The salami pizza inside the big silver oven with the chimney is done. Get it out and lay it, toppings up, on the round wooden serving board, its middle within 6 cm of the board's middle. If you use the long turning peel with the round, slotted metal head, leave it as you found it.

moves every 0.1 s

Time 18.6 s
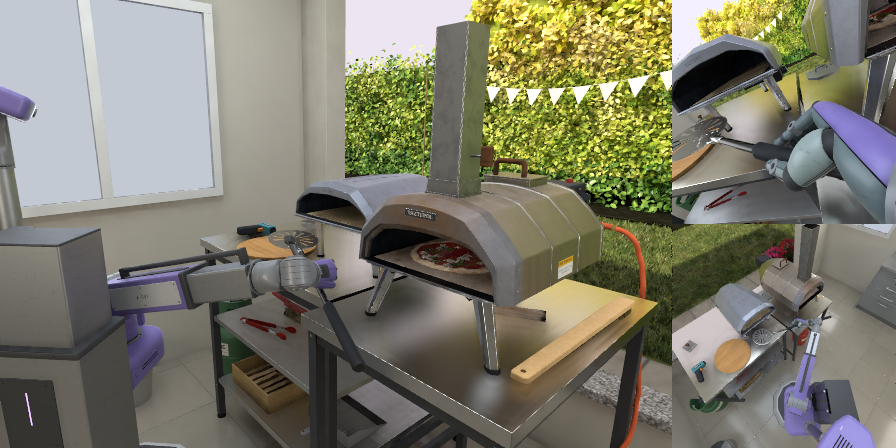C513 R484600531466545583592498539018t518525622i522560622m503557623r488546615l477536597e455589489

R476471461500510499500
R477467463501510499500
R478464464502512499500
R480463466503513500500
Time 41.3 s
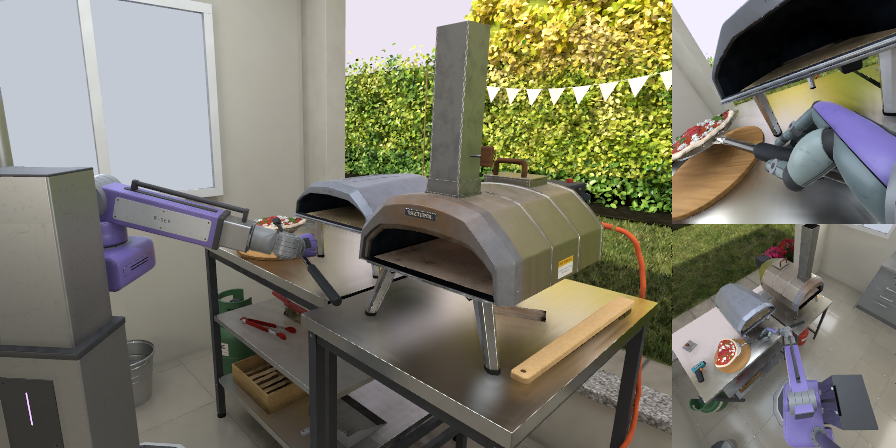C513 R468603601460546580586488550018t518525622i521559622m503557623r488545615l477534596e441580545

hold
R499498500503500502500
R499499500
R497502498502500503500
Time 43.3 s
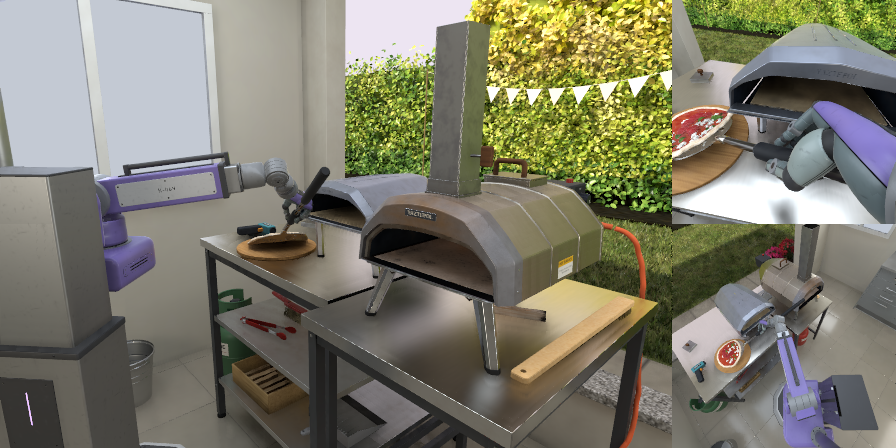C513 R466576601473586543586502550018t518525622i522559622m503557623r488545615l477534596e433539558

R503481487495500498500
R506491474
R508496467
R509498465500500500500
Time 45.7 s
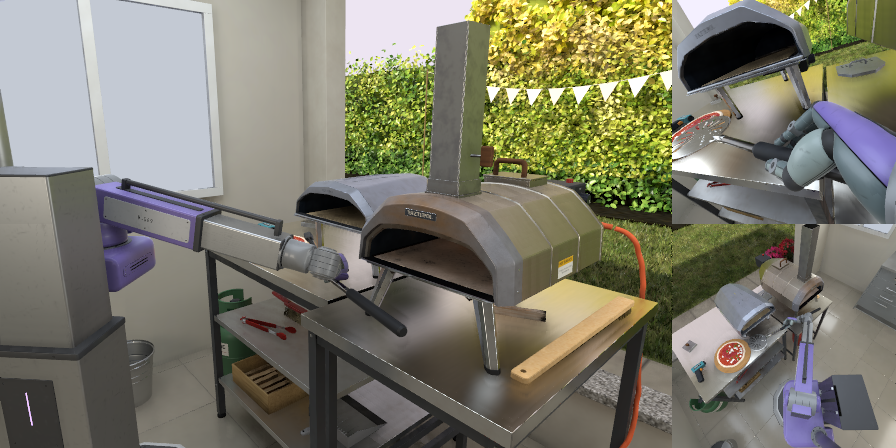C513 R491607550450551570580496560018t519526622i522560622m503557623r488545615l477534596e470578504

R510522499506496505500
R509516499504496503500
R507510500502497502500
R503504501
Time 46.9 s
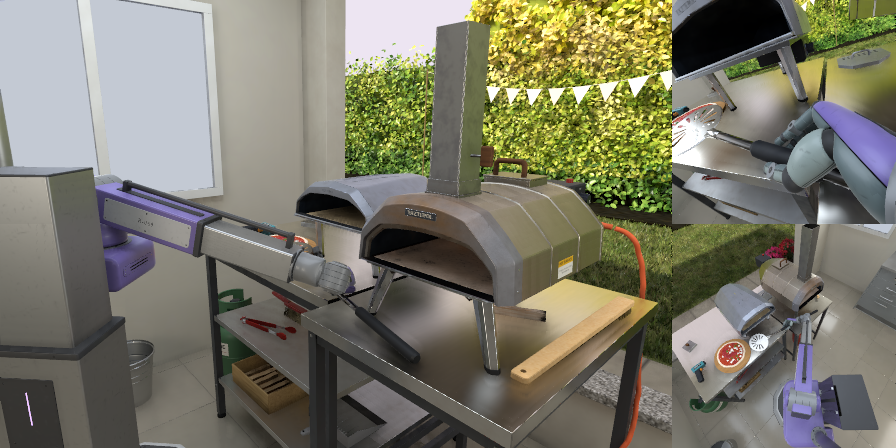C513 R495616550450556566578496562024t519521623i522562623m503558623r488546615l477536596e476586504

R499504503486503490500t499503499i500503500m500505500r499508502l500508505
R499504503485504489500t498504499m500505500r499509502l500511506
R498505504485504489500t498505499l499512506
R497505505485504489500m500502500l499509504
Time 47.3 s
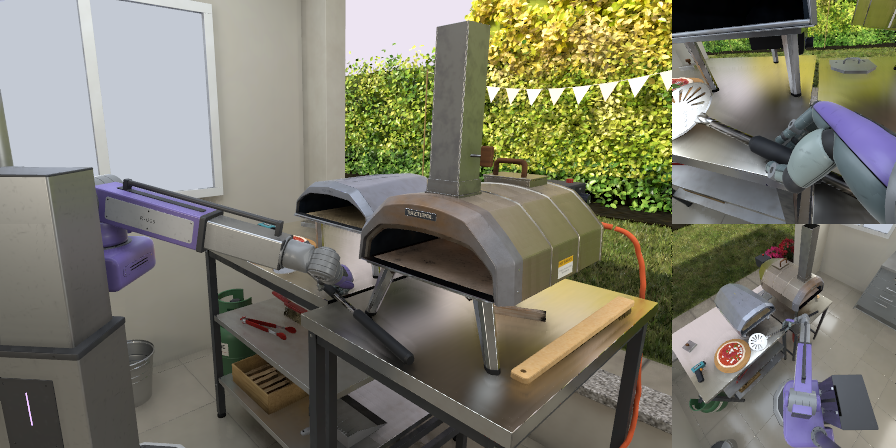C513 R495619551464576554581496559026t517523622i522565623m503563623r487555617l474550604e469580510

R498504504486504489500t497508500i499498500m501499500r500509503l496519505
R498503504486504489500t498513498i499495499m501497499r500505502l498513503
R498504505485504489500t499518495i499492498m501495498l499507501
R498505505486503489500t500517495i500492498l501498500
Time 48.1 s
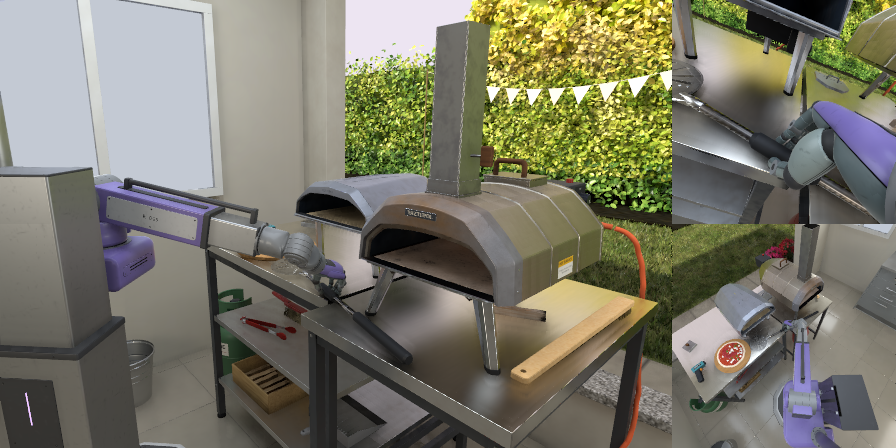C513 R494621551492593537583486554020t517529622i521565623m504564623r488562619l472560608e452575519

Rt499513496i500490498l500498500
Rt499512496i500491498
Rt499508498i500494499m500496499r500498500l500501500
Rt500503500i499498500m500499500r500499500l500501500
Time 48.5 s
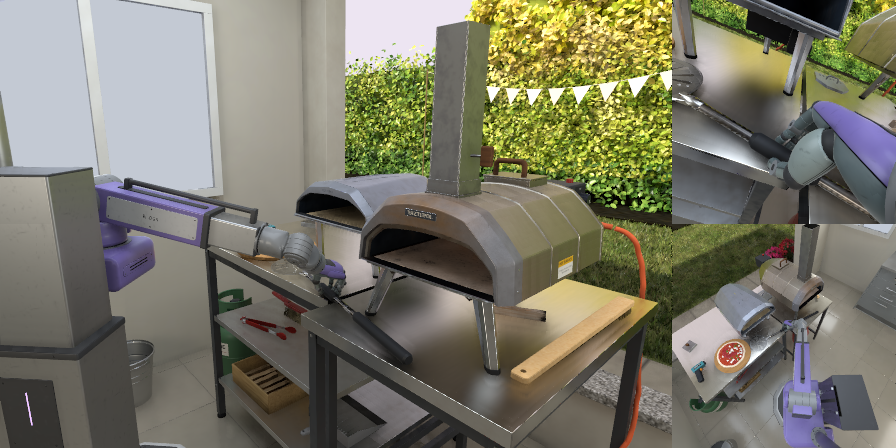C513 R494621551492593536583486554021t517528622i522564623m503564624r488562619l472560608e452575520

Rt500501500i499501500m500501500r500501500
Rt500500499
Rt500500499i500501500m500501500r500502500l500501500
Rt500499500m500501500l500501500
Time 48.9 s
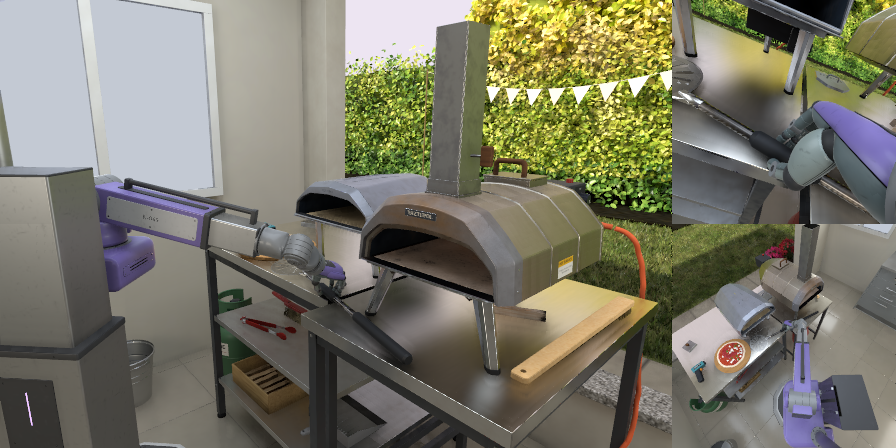C513 R494622551492593536583486554025t517527622i521567623m503566624r488563619l472561608e452575520

Rt500497500i500502500m500503500r500503500l500503500
R499500501t499493500i500507499m500508499r500509500l501506500
Rt498491500i500512499m500510499r500510500l500512500
Rt498490500i500511499m500511499r500513500l500514499
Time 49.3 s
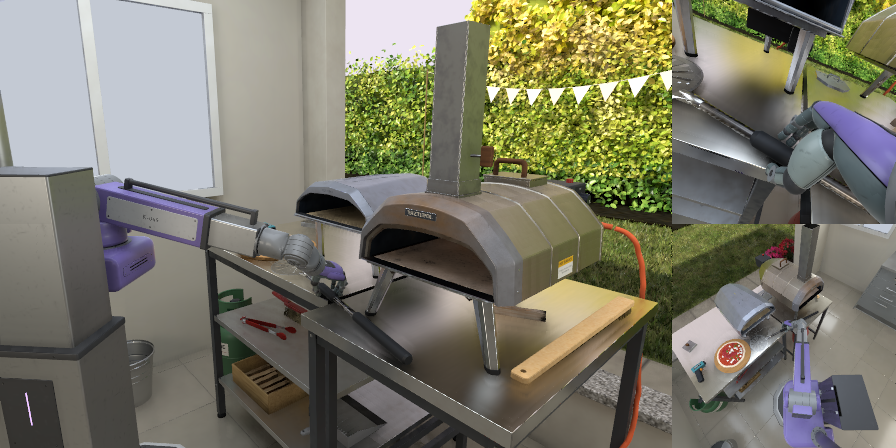C513 R493622551492593536583486554041t516519622i521576623m503574623r488573620l473570608e452575520

Rt499490500i500509500m501510500r500512500l499517498
Rt499489500i500508500m501510500r500512500l501511498
Rt500489500i500509500m500511500r500512500l500510497
Rt500489500i500510499m500511500r500511500l500508497
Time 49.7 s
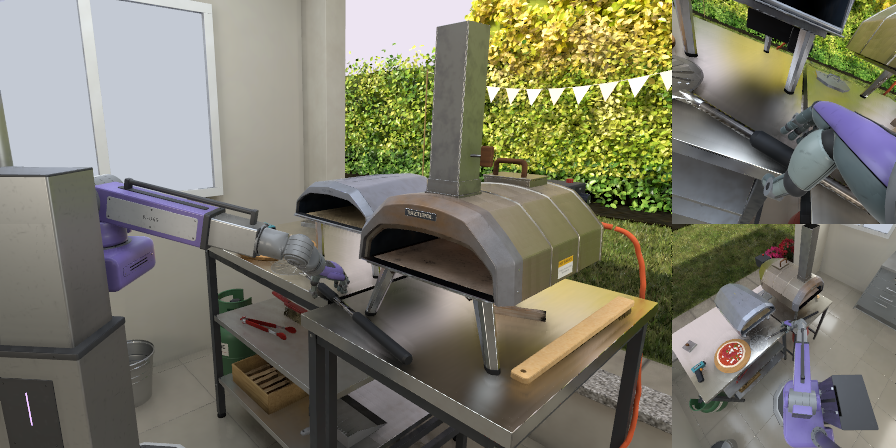C513 R494622551492593536583486554066t515506622i521588623m504588623r488588620l473586605e452575520

Rt500491500i500509499m500509500r500509500l499510497
Rt500495500m500506500l499508497
hold
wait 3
R499499501
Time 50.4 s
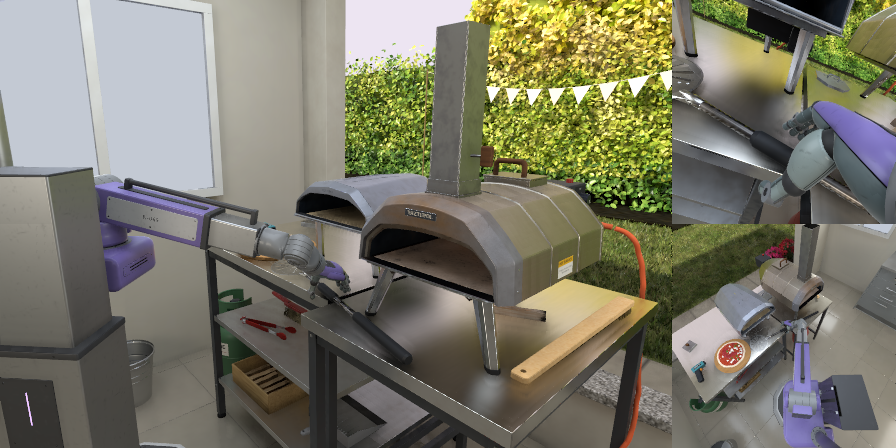C513 R493622551492593536583486554080t515500622i521595622m504595623r488595620l472595602e452575520

R499498501
R499496501
R499490500
R500484500
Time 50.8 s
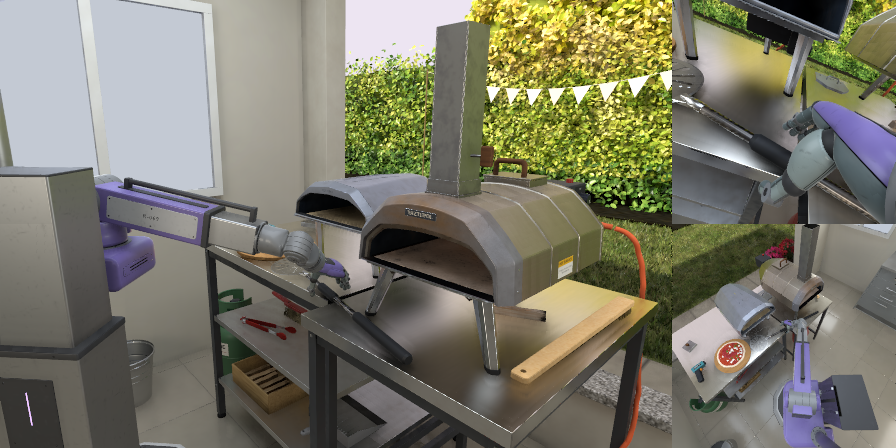C513 R493619551492593536583486554080t515500622i521595622m504595623r488595620l472595602e452573520

R500476501
R498467500501500500500
R492461495507499502500
R486458490513499503500
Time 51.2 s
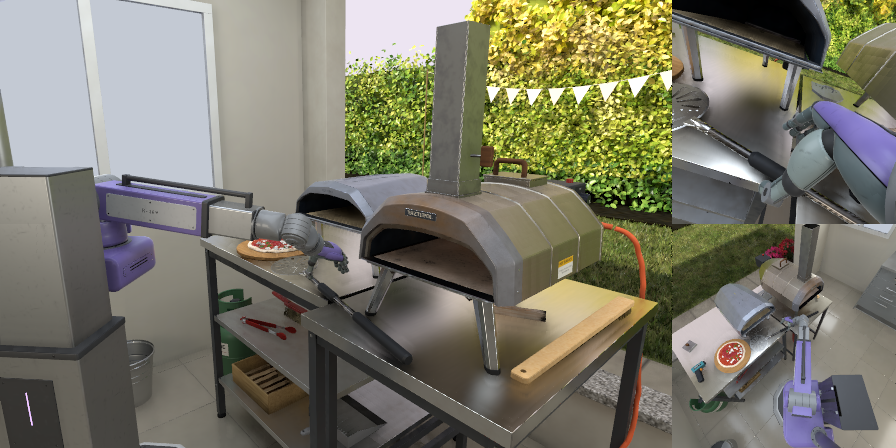C513 R491604549490590542583484553080t515500622i521595622m504595623r488595620l472595602e451564518

R483459487516499504500
R482461486517498505500
R483465487517498505500
R485470489515498505500
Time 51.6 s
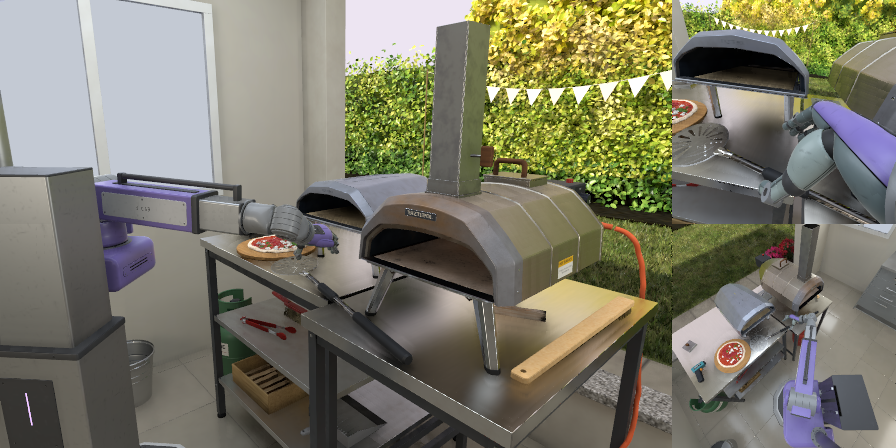C513 R484588544484577562583477550080t515500622i521595622m504595623r488595620l472595602e447557506

R490482493510499503500
hold
hold
hold
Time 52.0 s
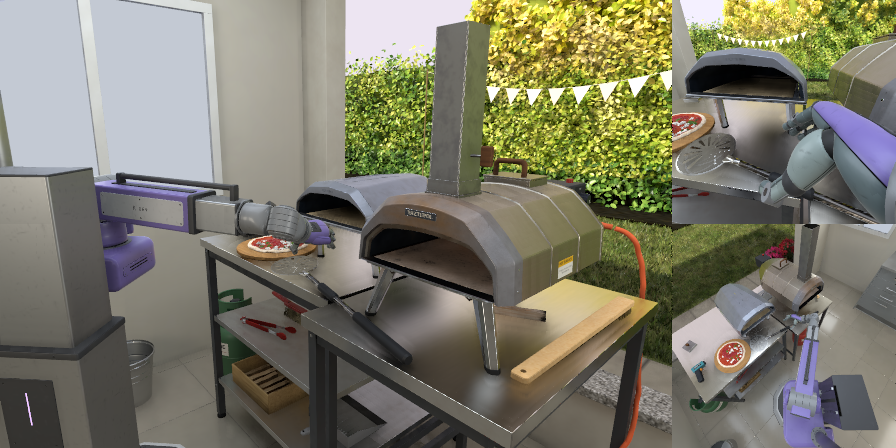C513 R482585543482573566583475549080t515500622i521595622m504595623r488595620l472595602e446556503

hold
hold
hold
hold
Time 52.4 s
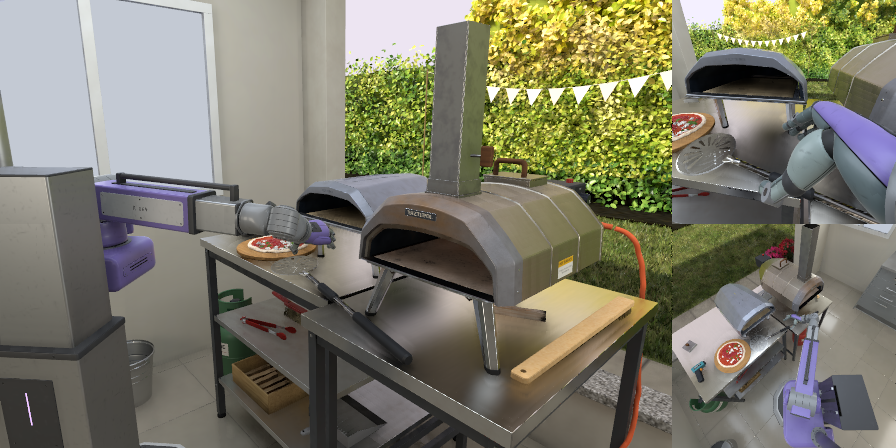C513 R482585543482573566583475549080t515500622i521595622m504595623r488595620l472595602e446556503

hold
hold
hold
hold
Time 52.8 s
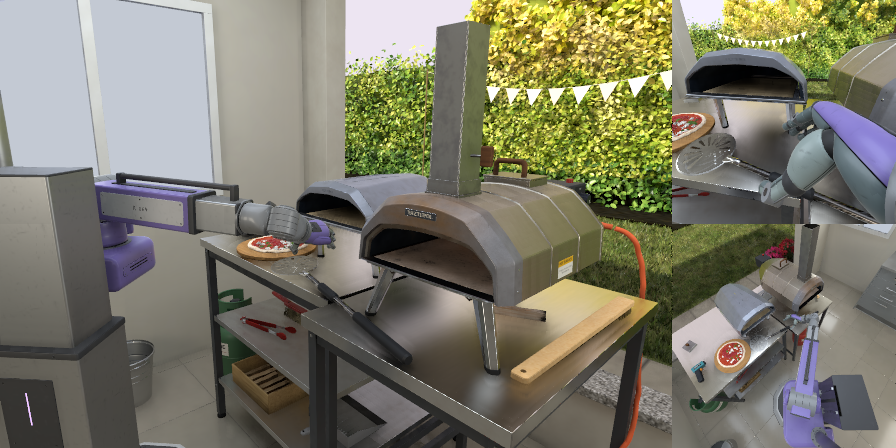C513 R482585543482573566583475549080t515500622i521595622m504595623r488595620l472595602e446556503

done
